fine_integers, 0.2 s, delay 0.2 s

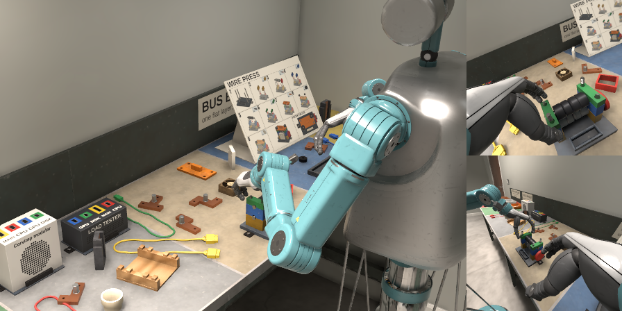R 333 -174 192, -29 50 -82, 87 50 0, 72, tips 15 3 124, 24 90 126, 7 90 125. L 436 75 101, 2 -37 -93, -100 -1 -1, 72, tips 15 -3 124, 24 -90 125, 7 -90 125. Base. Camera -466 1338 1002, 55 -71 -44, -78 -62 1
33317,-17354,19180,-12940,-22344,-4103,7243,1463,277,12435,2404,9036,12572,668,9004,12529,43588,7482,10100,20353,-20112,4005,7219,1518,-294,12443,2391,-9024,12537,706,-9001,12491,0,0,0

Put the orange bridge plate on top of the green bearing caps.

33338,-17336,19168,-12942,-22342,-4078,7257,1468,287,12437,2401,9110,12570,669,8986,12527,43591,7461,13237,20353,-20112,4010,7309,1526,-194,12439,2387,-9049,12535,606,-8996,12491,17,-20,-1
